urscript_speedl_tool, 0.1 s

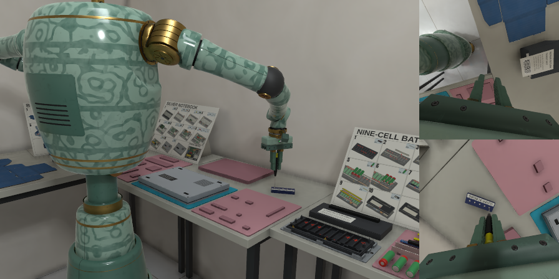R 259 405 1307, 1 100 0, -93 1 -36, 14. L -585 307 1503, 0 100 1, -25 -1 97, 22. Base. Camera 506, 0 22 97, 100 -1 0

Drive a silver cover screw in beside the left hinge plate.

speedl(in_tool([0.004, 0.001, -0.009, 0.00, 0.00, 0.00]), a=5) # right
rq_move(254) # right
speedl(in_tool([0.000, 0.000, 0.000, 0.00, 0.00, 0.00]), a=5) # left
rq_move(204) # left
set_base([0.000, 0.000, 0.00])
